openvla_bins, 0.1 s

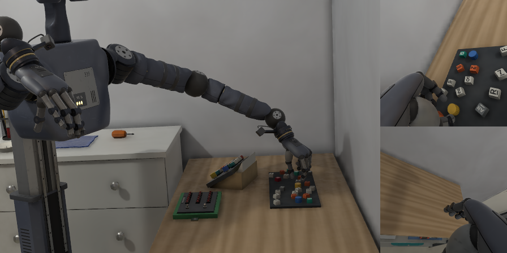R -268 4 1205, 7 98 21, 85 5 -53, 96, tips 15 -12 123, 21 106 124, 4 106 125, -13 107 122, -28 104 102. L 375 175 2066, 7 98 21, -66 -11 74, 15, tips 15 -26 125, 16 -67 125, 6 -44 74, -10 -41 66, -21 -39 59. Base. Camera 675, -7 -98 -21

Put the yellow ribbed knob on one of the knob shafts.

128 128 128 128 128 128 255 128 128 128 128 128 128 128 128 128 128 128 128 128 128 128 128 133 129 128 128 128 40 128 128 128 128 128 128 128 128 128 128 128 128 128 128 128 128 128 128
